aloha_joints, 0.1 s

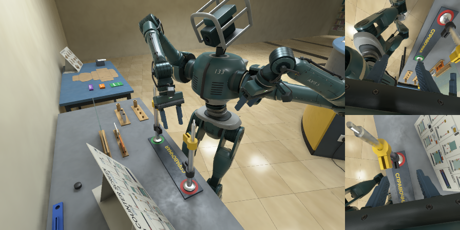R joints 140 7 -131 101 148 -39 166, 433 49 328, 13 37 -92, 93 -36 -1, 56. L joints 127 82 -90 130 141 -99 -50, 237 243 404, -16 -40 -90, 94 -35 -1, 56. Torso joints 426. Base. Camera 862 435 721, -63 -57 -52, -67 74 0
[2.224, 1.439, -1.564, 2.269, 2.464, -1.736, -0.868, 0.51, 2.447, 0.128, -2.293, 1.755, 2.587, -0.676, 2.902, 0.51, 0.426, 0.000, 0.000, 0.000]

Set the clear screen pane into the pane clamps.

[2.225, 1.437, -1.562, 2.267, 2.466, -1.738, -0.866, 0.51, 2.388, 0.269, -2.286, 1.711, 2.517, -0.762, 2.823, 0.31, 0.426, 0.000, 0.000, 0.000]
